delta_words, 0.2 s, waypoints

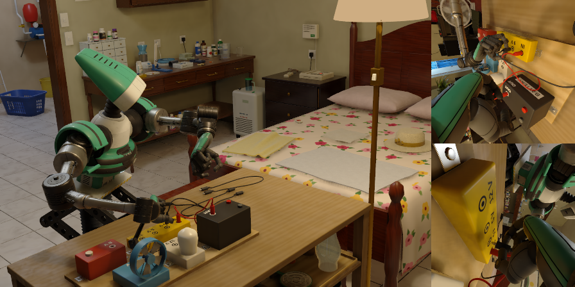R -184 743 1544, 64 53 55, -66 1 75, 1, tips 18 37 106, 18 60 108, 6 45 62, -10 44 56, -22 42 50. L -37 628 1622, 52 70 -49, 81 -23 54, 11, tips 18 -28 106, 17 -65 108, 7 -43 74, -10 -40 66, -21 -39 60. Camera 815, -1 31 95, 100 5 0

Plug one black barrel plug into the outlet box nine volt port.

R away 1 tipaway 0 close 1t500508496i502492496m500500501r500500500l501500501 L right 0t500501500i500499500m500500500l500500500
